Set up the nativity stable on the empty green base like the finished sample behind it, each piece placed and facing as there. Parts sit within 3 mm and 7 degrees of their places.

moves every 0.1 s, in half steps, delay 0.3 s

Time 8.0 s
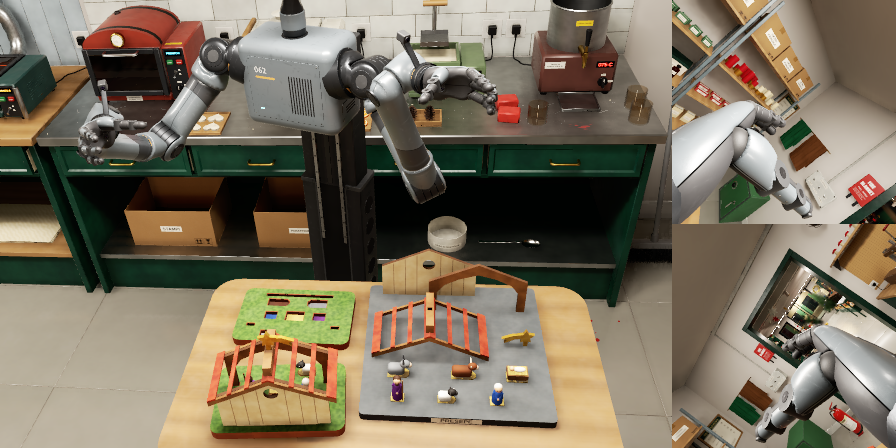C538 R378668557581483445442487419096t517487622i529606623m506607625r482607621e367738670 L547648529484495401402510516096t517513622i529394623m506393625r482393621e542741599

B447504433
B453503442
B461502453
L500504491 B471501465
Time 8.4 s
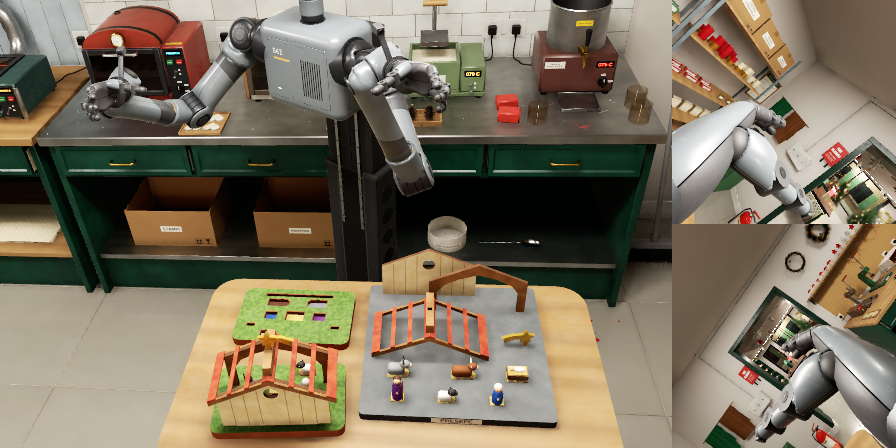C538 R368668602567483428426487434096t517487622i529606623m506607625r482607621e381738714 L526648537462495408408510537096t517513622i529394623m506393625r482393621e536741606

R500504487 L499506488 B482501477
L498506490 B492501491
R496504489 L497504492 B499501503
B501501513
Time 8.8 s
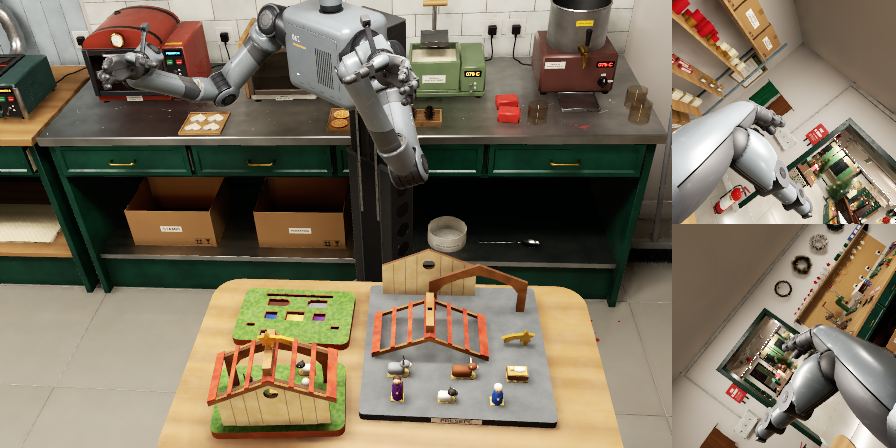C538 R367668635555483418417486447096t517487622i529606623m506607625r482607621e396738743 L513647547449494414414510551096t517513622i529394623m506393625r482393621e533741612

B501501522
R503498499 B500501530
L509498504 B500501539
B500501547
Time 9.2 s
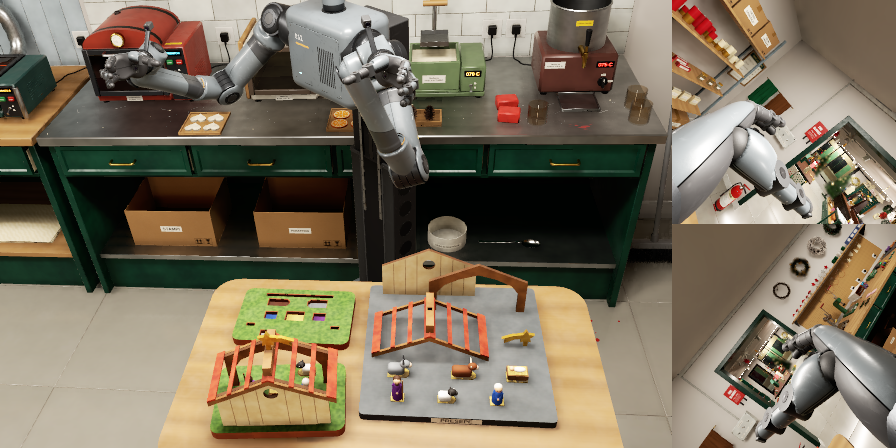C538 R368668634555483418417487447096t517487622i529606623m506607625r482607621e398738744 L514648547449495414414510551096t517513622i529394623m506393625r482393621e535741614

R504500497 B500501555
B499501561
L501500498 B499501567
L504500502 B500501573
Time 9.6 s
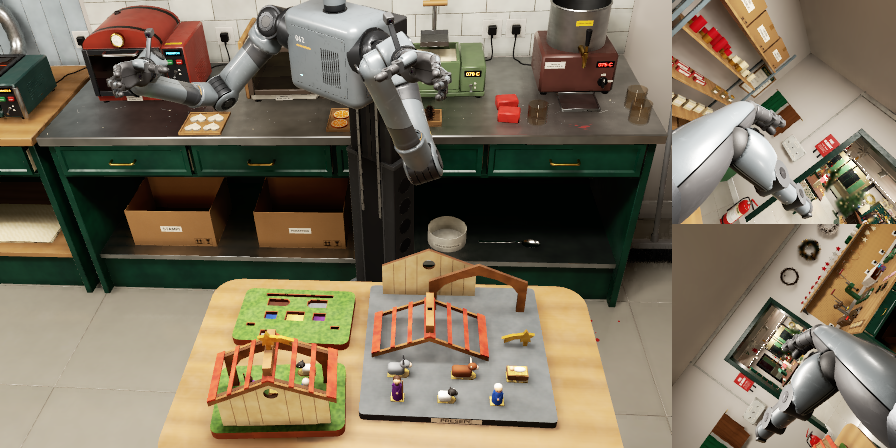C538 R380668617565483426424486436096t517487622i529606623m506607625r482607621e394738728 L537648550460495408409510539096t517513622i529394623m506393625r482393621e550741620

R504498502 B500501577
B500501580
B499501582
B499501584
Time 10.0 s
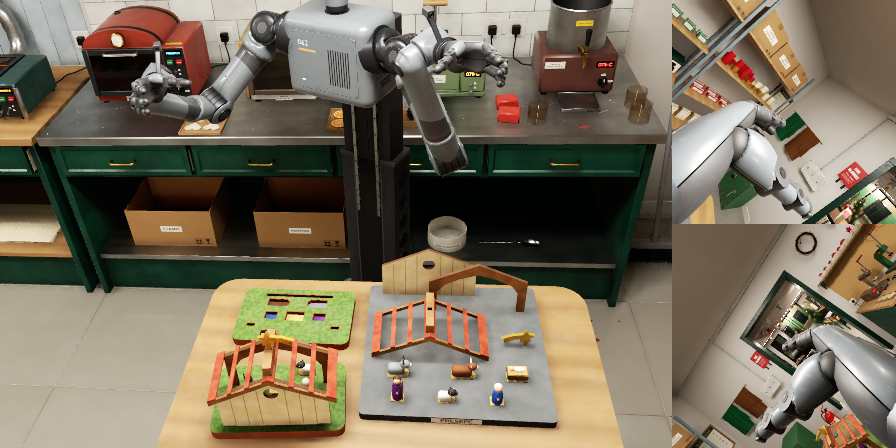C538 R402668595579483441439487422096t517487622i529606623m506607625r482607621e394738705 L569648561480495402402510520096t517513622i529394623m506393625r482393621e568741632

B499501584
B500501583
B500501581
B499501578
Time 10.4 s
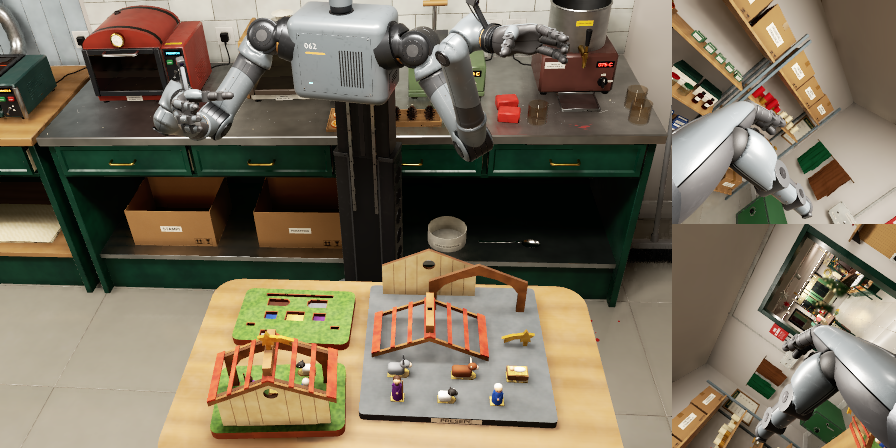C538 R429668576590483459457487411096t517487622i529606623m506607625r482607621e398738686 L600648579501495400401510499096t517513622i529394623m506393625r482393621e582741646

B499501574
B499501570
B499501565
B499501558
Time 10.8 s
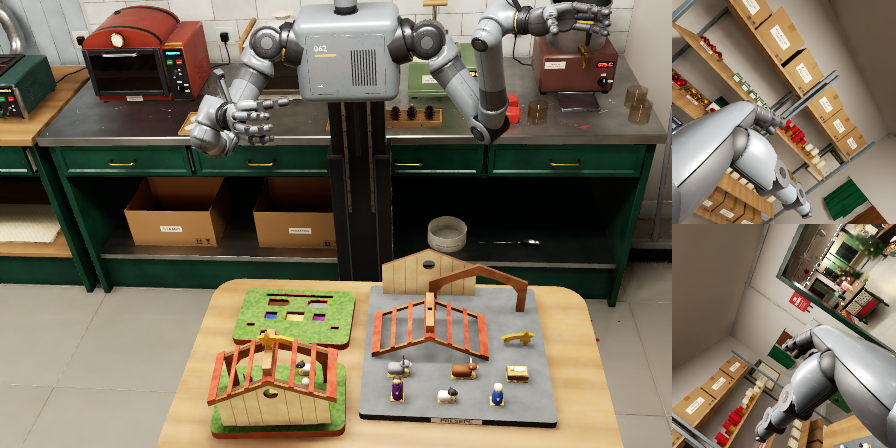C538 R465668563597483482479487403096t517487622i529606623m506607625r482607621e407738662 L630648606525495403404510475096t517513622i529394623m506393625r482393621e596741668

R497500501 B499501551
B499501543
B499501534
R496500500 L496498498 B499501526
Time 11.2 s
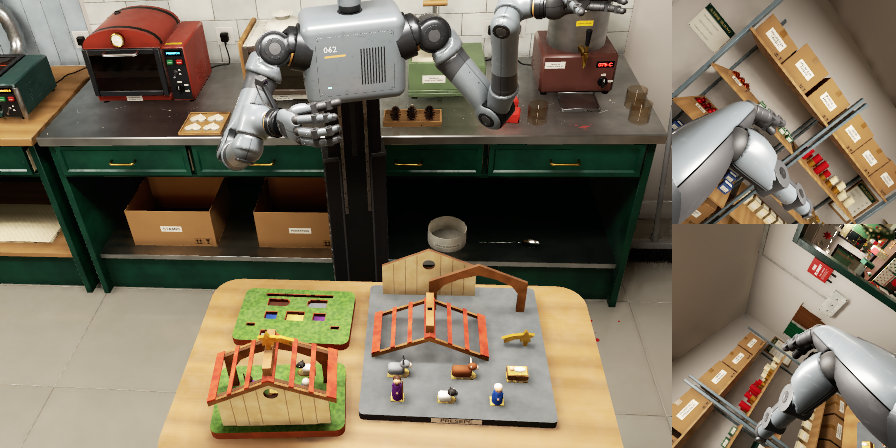C538 R495668559599483501499486401096t517487622i529606623m506607625r482607621e419738644 L648648634543495410410510457096t517513622i529394623m506393625r482393621e603741687

B499501517
R496500500 L497500496 B500501508
B504501497
B513501481
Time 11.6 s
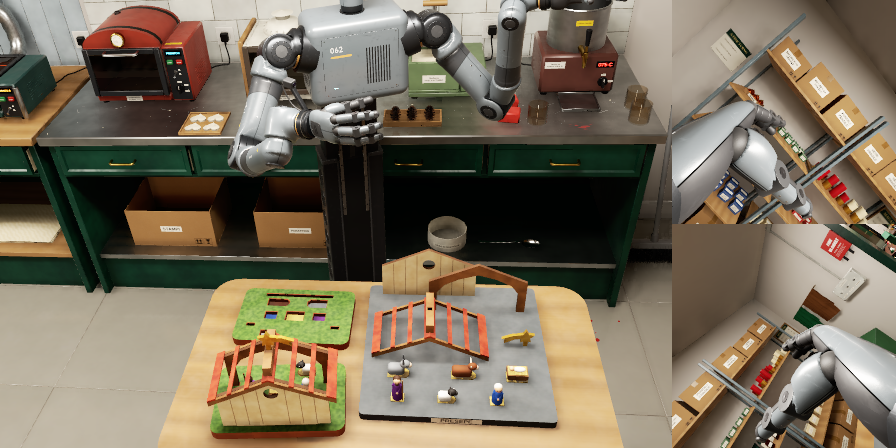C538 R512668560598483512509486401096t517487622i529606623m506607625r482607621e427738636 L656648651553495415416510447096t517513622i529394623m506393625r482393621e606741699

B524500462
R499504488 L502502486 B535499440
L499502479 B544497424
R492508485 L493500481 B549496417
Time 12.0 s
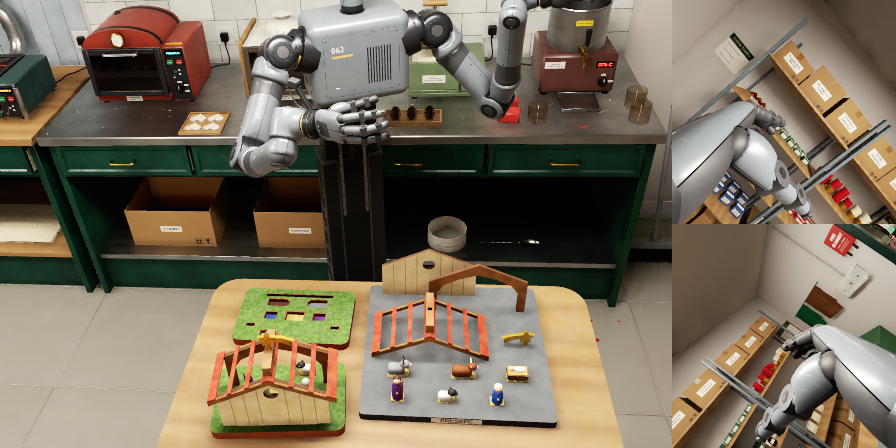C538 R513667558598483512510486401096t517487622i529606623m506607625r482607621e428738632 L657648649553494415416510447096t517513622i529394623m506393625r482393621e607741693

L492498489 B551496416
B550496421
R498494508 B546496427
B538496438
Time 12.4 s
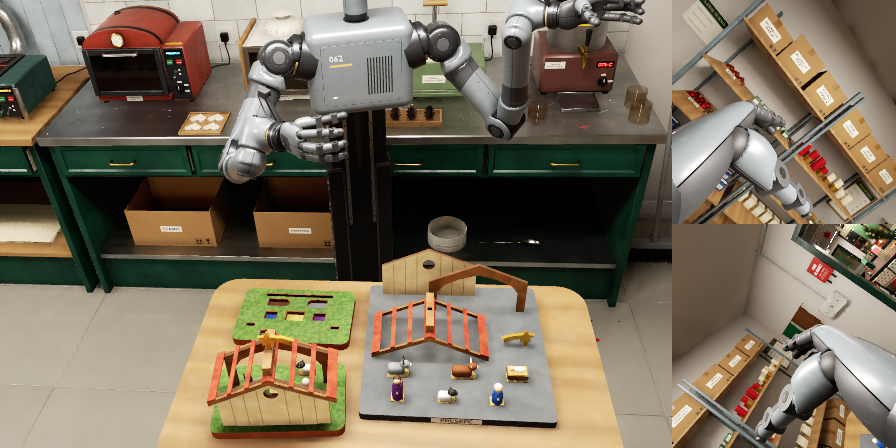C538 R490668541598483496494487401096t517487622i529606623m506607625r482607621e419738630 L648649607538495408408510461096t517513622i529394623m506393625r482393621e605741663

B529497454
L502498510 B517498474
R505496509
R510494511 L508498517
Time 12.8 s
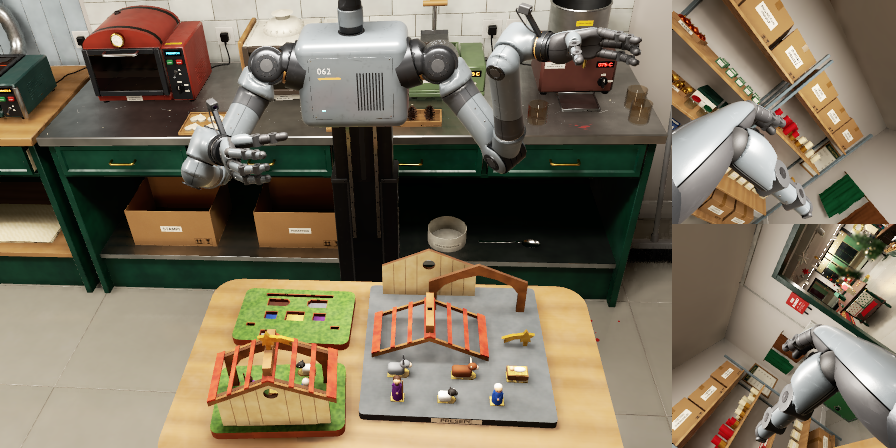C538 R459668526596483477474487404096t517487622i529606623m506607625r482607621e408738629 L626648560519495402403510480096t517513622i529394623m506393625r482393621e596741624

hold
hold
hold
hold
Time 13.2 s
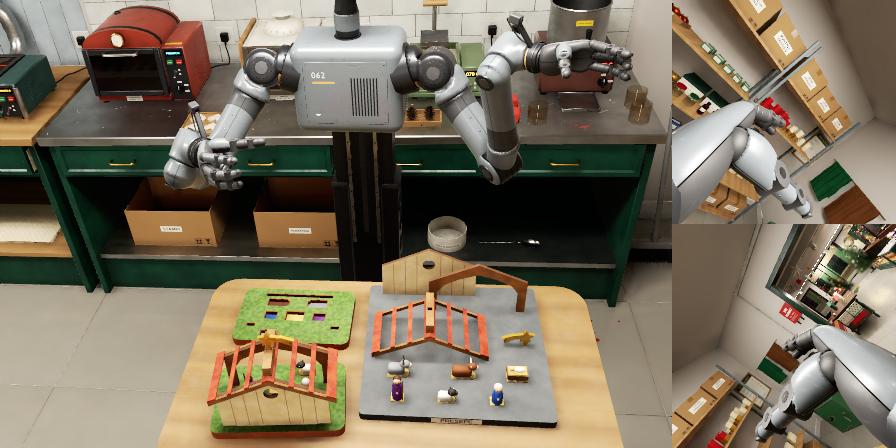C538 R451668525594483472470486406096t517487622i529606623m506607625r482607621e405738629 L620648551515495401402510485096t517513622i529394623m506393625r482393621e593741615

hold
hold
hold
hold
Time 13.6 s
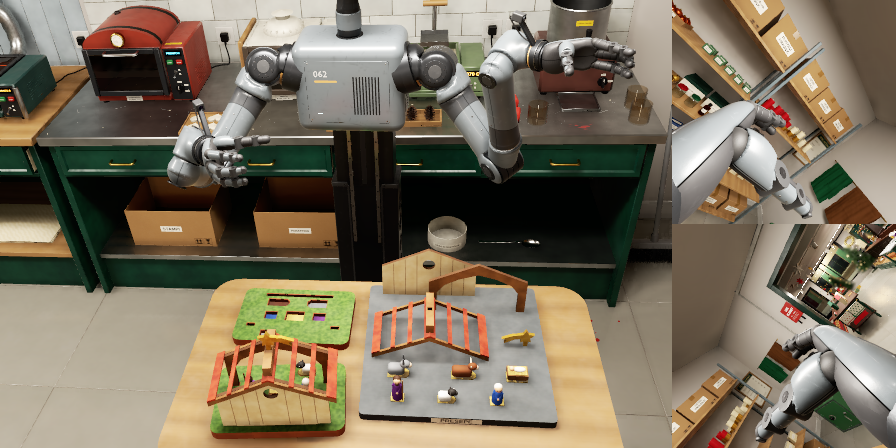C538 R452668525595483472470487406096t517487622i529606623m506607625r482607621e405738629 L621648551515495401402510485096t517513622i529394623m506393625r482393621e593741616

B500500500
Lr500505501
Lr502527499
Lr505559479
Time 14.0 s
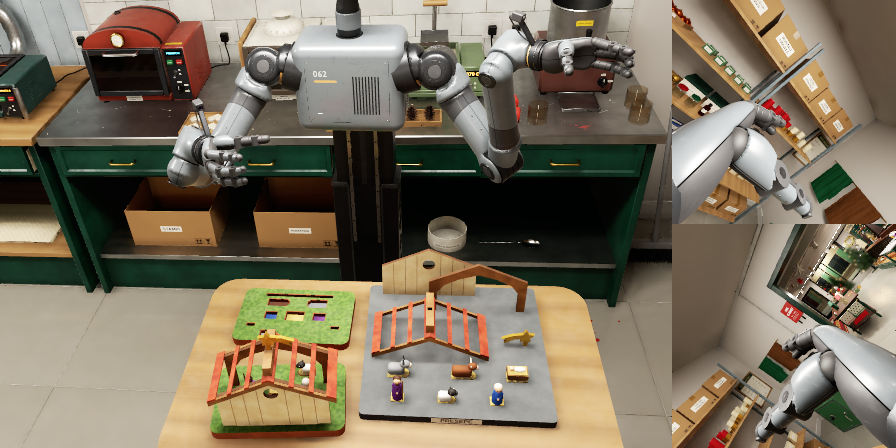C538 R452668525595483472470486406096t517487622i529606623m506607625r482607621e405738629 L621648552515495401402510484096t517513622i529394623m506393625r482393621e593741616

Lr504559453
Lr502536449
hold
hold
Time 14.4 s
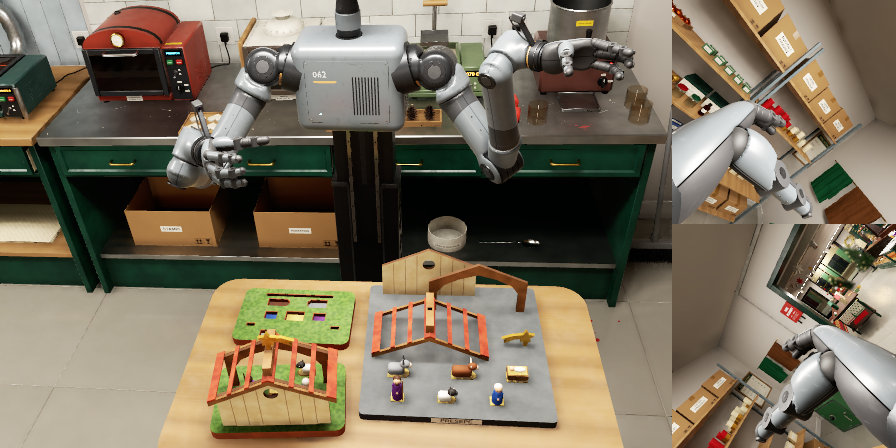C538 R452668525595483472470487406096t517487622i529606623m506607625r482607621e405738629 L621648551515495401402510485096t517513622i529394623m506393625r485424619e593741616

Lr500500496
L499500497
L492502485504504497500
L474508457512514492500
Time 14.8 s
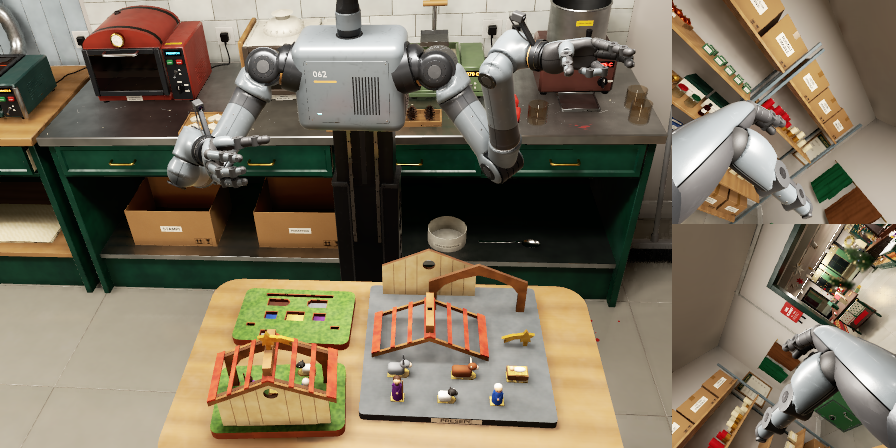C538 R452668525595483472470487406096t517487622i529606623m506607625r482607621e405738629 L621648551515495401402510485096t517513622i529394623m506393625r487460569e593741616

L450518422521526488500
L425530390528536482500
L399544367536546475500
L372566354544554467500
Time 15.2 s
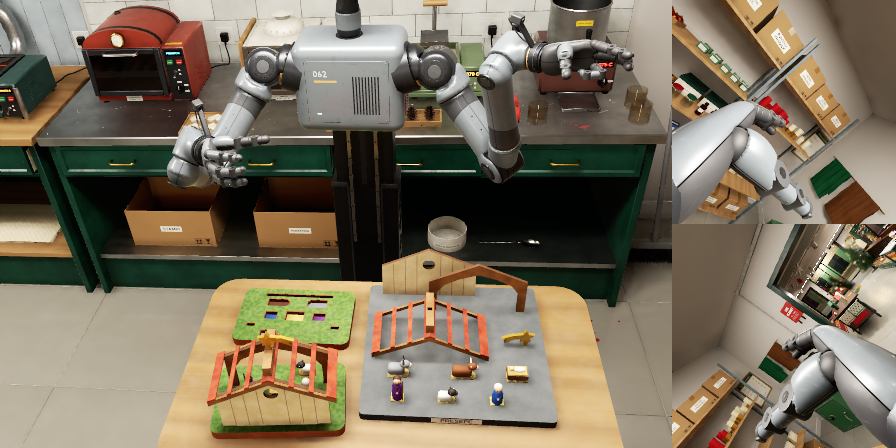C538 R452668525595483472470486406096t517487622i529606623m506607625r482607621e405738629 L617650545508500400401514492096t517513622i529394623m506393625r487460567e594740614

L348590352548562463500
L332620362550568459500e514468474
L327650380553570456500e519464474
L334676405553570456500e517460473
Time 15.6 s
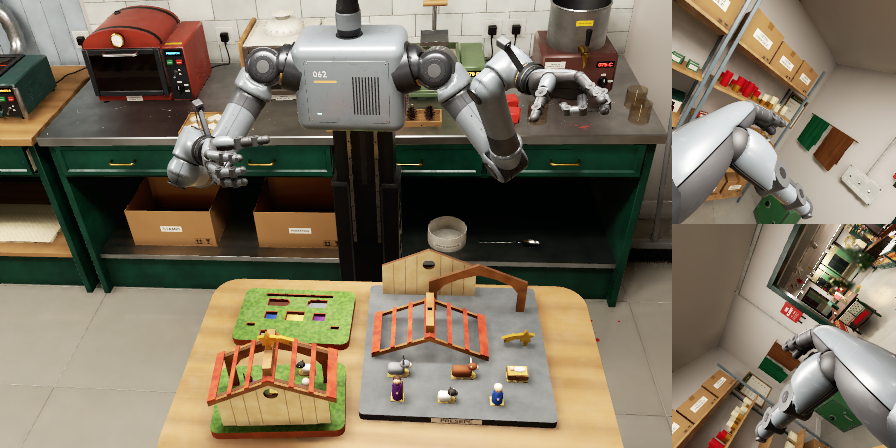C538 R452668525595483472470487406096t517487622i529606623m506607625r482607621e405738629 L596659520481525405407528525096t517513622i529394623m506393625r487460567e595736610

L355696432554570459500e516460474
L385708462553566463500e515458476
L420712487552560469500e516458479
L459702507548552474500e517458483
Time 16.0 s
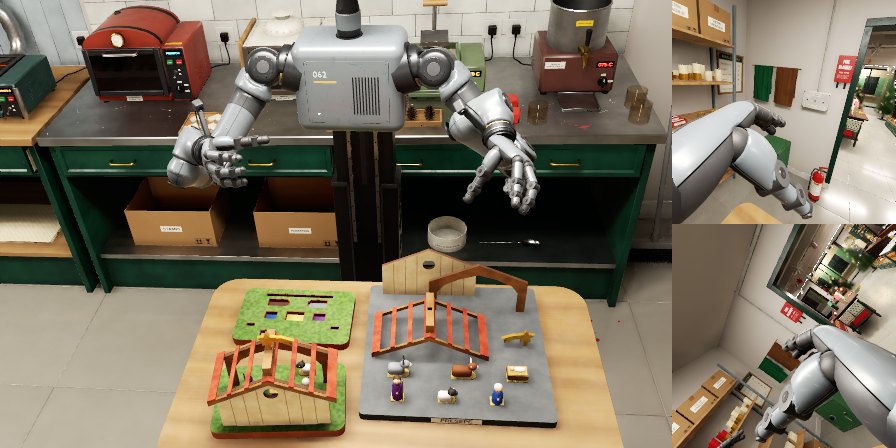C538 R452668525595483472470487406096t517487622i529606623m506607625r482607621e405738629 L560691496456566439443532576096t517513622i529394623m506393625r487460567e598729604

L495690520543542478500e516460485
L522668528539532483500e516462490
L543644531535524487500e515464492
L554616532527518490500e513468495
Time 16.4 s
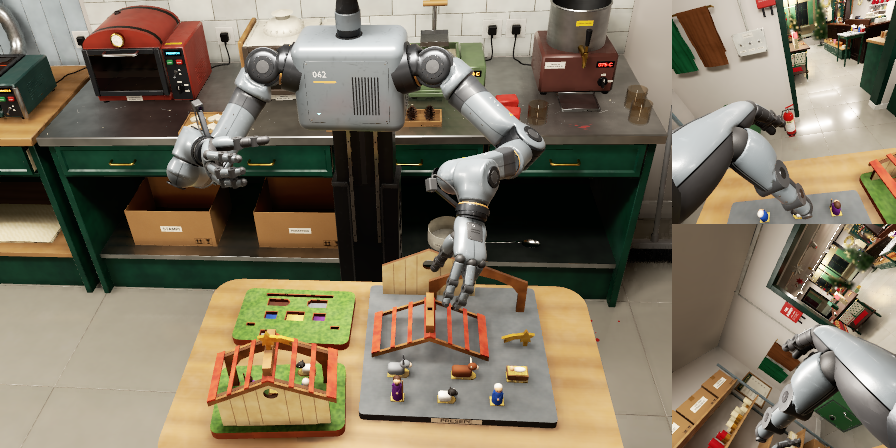C538 R452668525595483472470487406096t517487622i529606623m506607625r482607621e405738629 L541741494461592494492503600096t517513622i529394623m506393625r487460567e602718598

L555590528520510494500e511474496
L551568524516506494500e508480497
L541546517511504496500e505486498
L526526510505502498500e504492500
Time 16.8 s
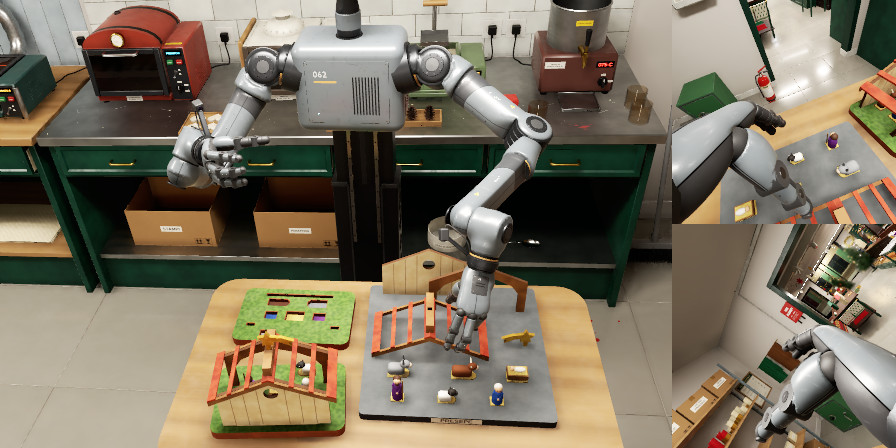C538 R452668525595483472470487406096t517487622i529606623m506607625r482607621e405738629 L549768500470593520507482598096t517513622i529394623m506393625r487460567e604713597

L511510505503500499500
hold
hold
hold
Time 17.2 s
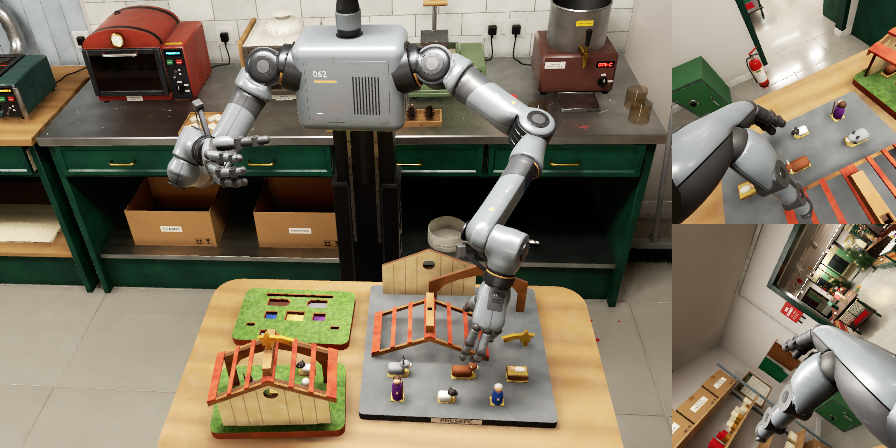C538 R452668525595483472470487406096t517487622i529606623m506607625r482607621e405738629 L558779504473592529510473596096t517513622i529394623m506393625r487460567e606710597

L496488498t500498501i500501501m500502500
L493484497t500493502i499507501m500507500
L488514492500502500500t500489502i499511501m500512500
L486554491t500490501i499514501m500512500
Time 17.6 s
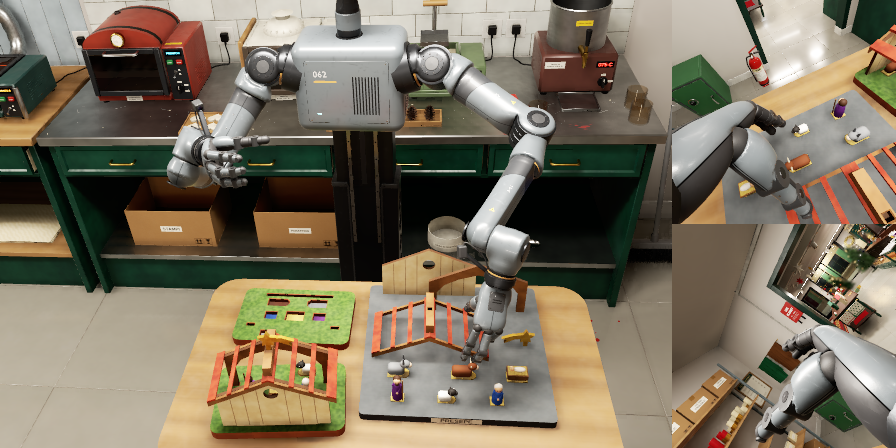C538 R452668525595483472470487406096t517487622i529606623m506607625r482607621e405738629 L558779504473592529510472596096t517513622i529394623m506393625r487460567e606709596

L490574493t500488500i499512500m500512500
L495574496t500490500i499511500m500512500
L498560499t500490500i499511500m500512500
L499540502498500499500t500488500i499512500m500512500
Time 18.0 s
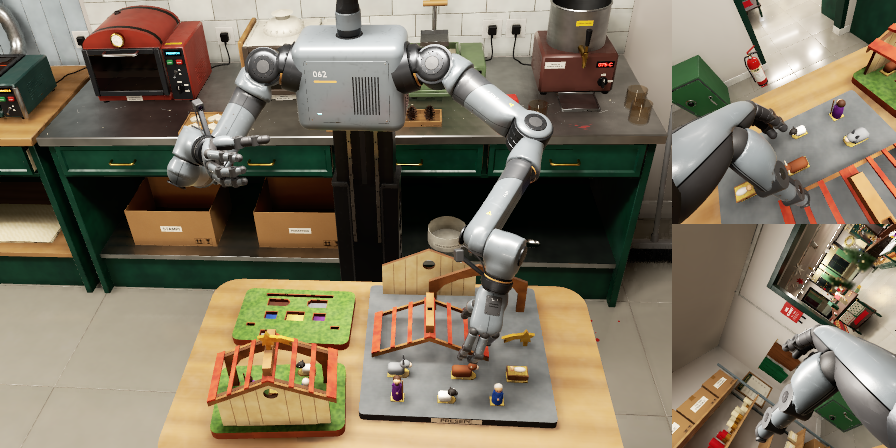C538 R452668525595483472470486406096t517487622i529606623m506607625r482607621e405738629 L556783503474592530511472595082t517503624i528406625m506404625r487460567e603712595

L501518503t500489500i499512500m500512500
L502506501t500490500i500505500m500510500
Lt500491500i500505500m500505500
Lt500499500
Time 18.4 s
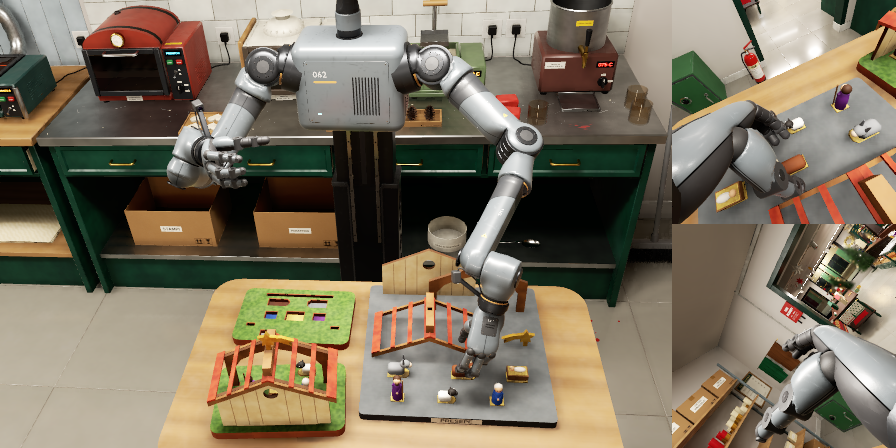C538 R452668525595483472470487406096t517487622i529606623m506607625r482607621e405738629 L555795502474592530511472595055t517490624i527420625m506419625r487460567e598718594

Lt500491498i499509498m500506498r500500498
L500502500t500498500i500501500m500501500r500499500
L499512502t500493499i500502500m500503500r500500499
L499526502t500501501i500497501m500498501r500500501
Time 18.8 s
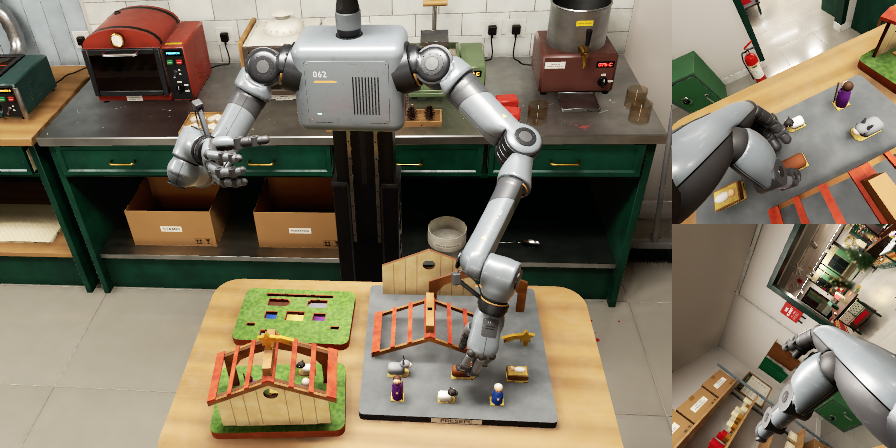C538 R452668525595483472470487406096t517487622i529606623m506607625r482607621e405738629 L556796503474592529511473596036t517480624i526429625m506428625r487460567e598718594

L499538502500498500500i500498500
L500546500t500503500
L500542500
L502532501
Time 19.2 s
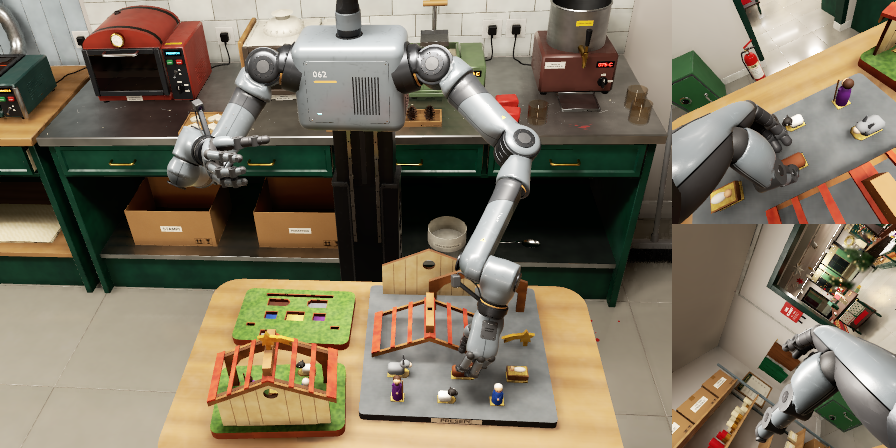C538 R452668525595483472470486406096t517487622i529606623m506607625r482607621e405738629 L556800503474592529511473596029t517476624i526430625m506430624r487460566e596720593

L502518501
hold
hold
Lt500497500i500502500m500503500
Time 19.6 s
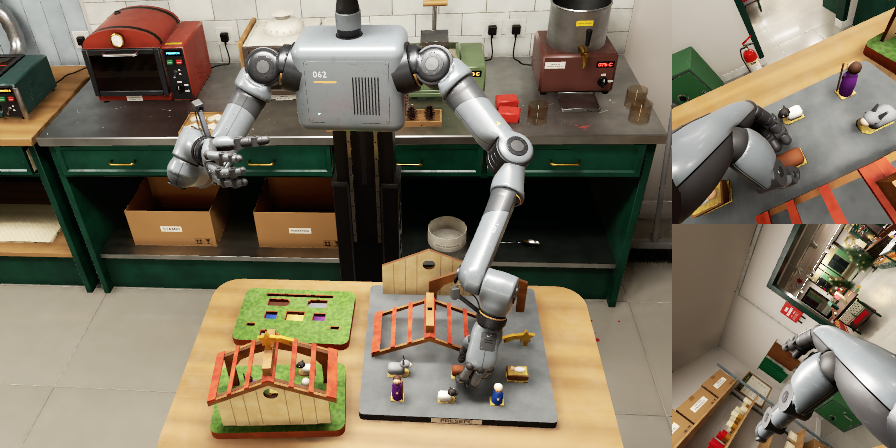C538 R452668525595483472470487406096t517487622i529606623m506607625r482607621e405738629 L556808503474592529510472596032t517478623i526429625m506429625r487460567e593723593

Lt500495500i500505500m500505500
Lm500505500
Lt500496500i500505500m500505500
Lt500496500i500505500m500505500
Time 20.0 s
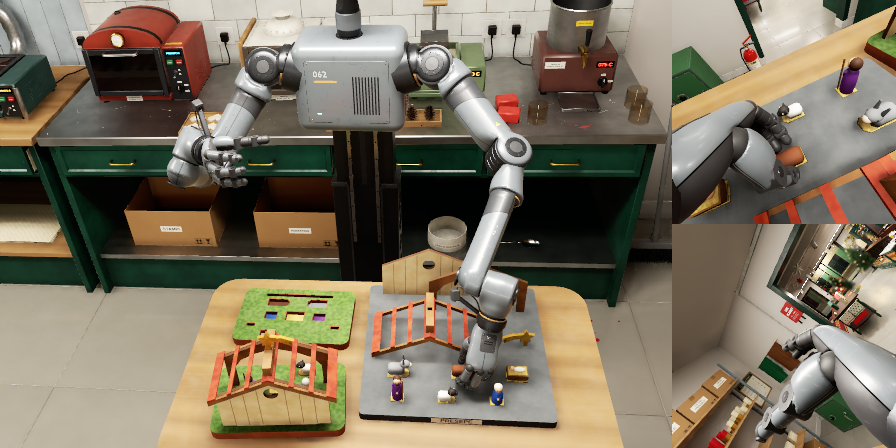C538 R452668525595483472470487406096t517487622i529606623m506607625r482607621e405738629 L556808503474592529510473596028t517476623i526431625m506432625r487460567e592723593

Lt500501500i500505500m500505500
Li500505500m500500499
Lt500497500i500501500m500502499
Lt501490498i500501499m500503498r500500498
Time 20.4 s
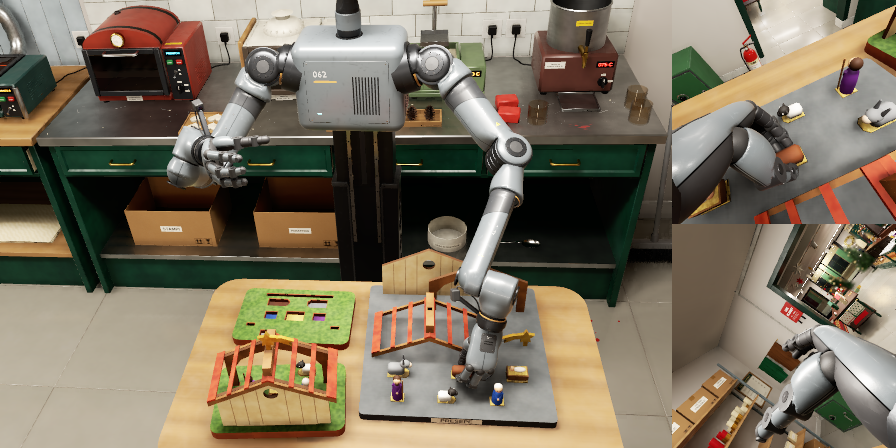C538 R452668525595483472470487406096t517487622i529606623m506607625r482607621e405738629 L556808503474592529510473596021t517473624i525436625m506436625r487460567e592723593

Lt501485496i500503498m500506498r500500497
L499498502t501486496i500505498m500507498
L500488500t501488497i499506498r500500497
L500476500m500508497r500500497e513484500
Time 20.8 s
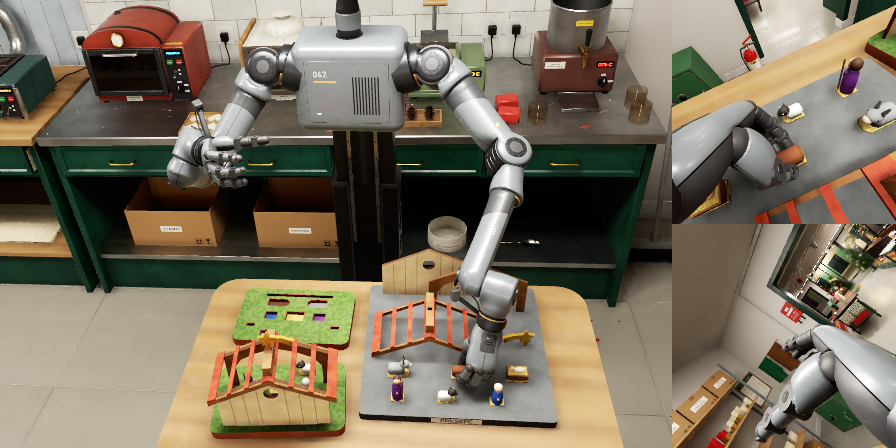C538 R452668525595483472470487406096t517487622i529606623m506607625r482607621e405738629 L556808503474592529510473596020t517472624i525437625m506436624r487460566e592723593

L499468502
L499468502r500500497
L499482502
hold
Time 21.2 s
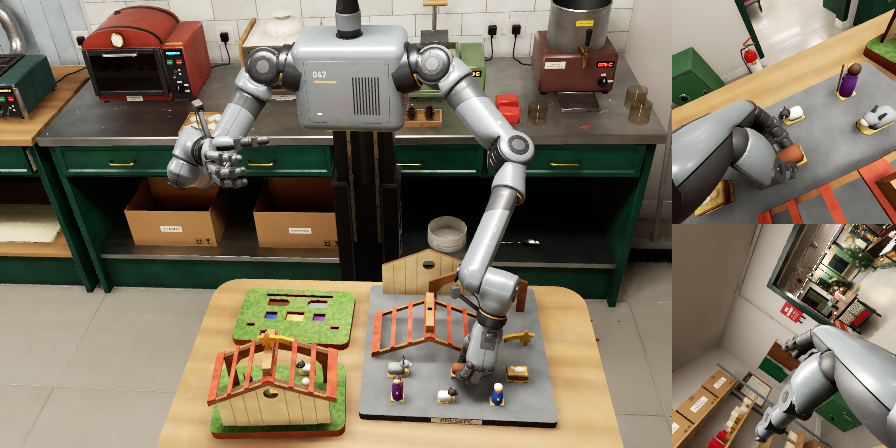C538 R452668525595483472470487406096t517487622i529606623m506607625r482607621e405738629 L556804503474592529510473596018t517471623i525437624m506436625r487460561e595721593

L500500500r500499498
hold
L498496499
L495482502r500499498
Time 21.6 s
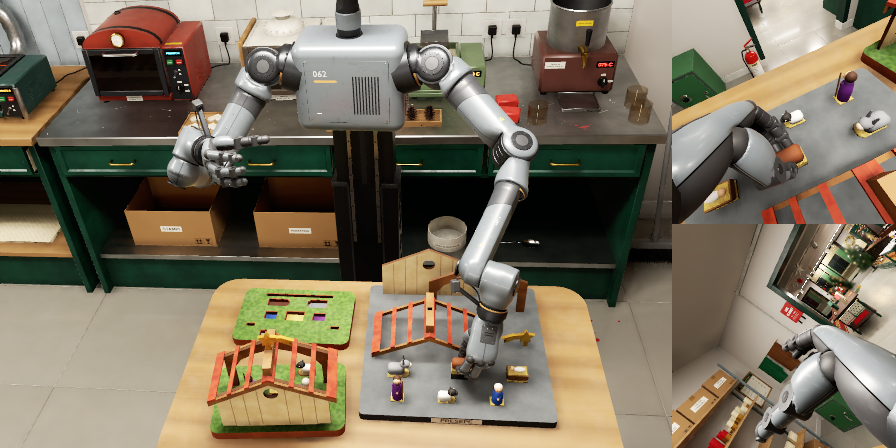C538 R452668525595483472470487406096t517487622i529606623m506607625r482607621e405738629 L556802503474592529510473596018t517471623i525437624m506436625r487460559e596720593

L485466504
L461456508
L432452513498500499500
L413456517498502499500
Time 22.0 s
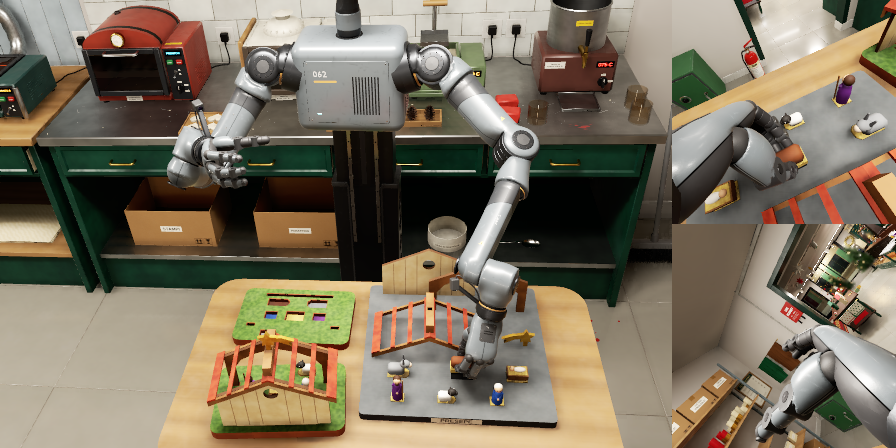C538 R452668525595483472470487406096t517487622i529606623m506607625r482607621e405738629 L554798503474592529510473596018t517471623i525437624m506436625r487458557e597719594

L403464519497502501500
L397470518497502501500
L396476520e474508484
L397480523497502501500e469510481
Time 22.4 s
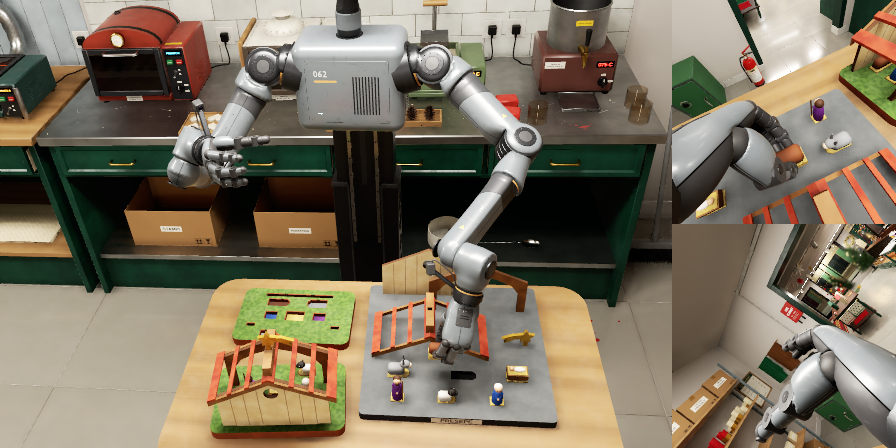C538 R452668525595483472470486406096t517487622i529606623m506607625r482607621e405738629 L537789506474593528510474596018t517471623i525437624m506436625r486458556e597718593

L396484524496502500500e464514483
L398488530
L399492537498500499500
L402498545496500500500
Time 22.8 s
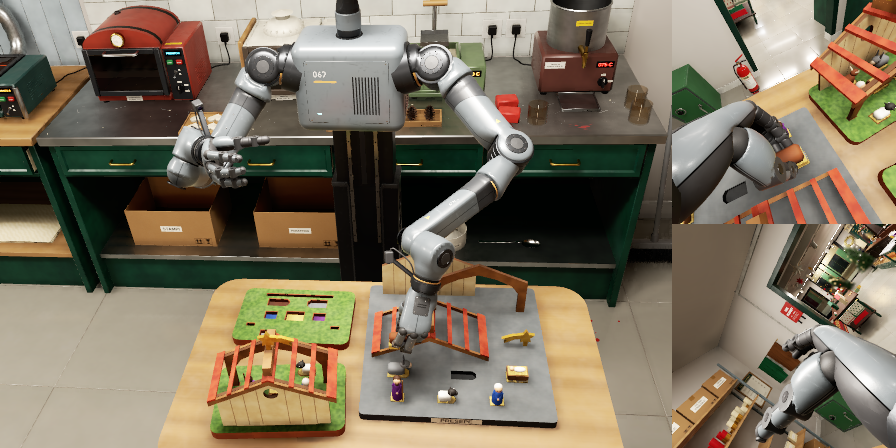C538 R452668525595483472470487406096t517487622i529606623m506607625r482607621e405738629 L518785510474593526512476596018t517471623i525437624m506436625r486458556e592720591

L404502550496502500500
L409510557497502501500
L412512561497502501500e459524498
L417516565496502500500
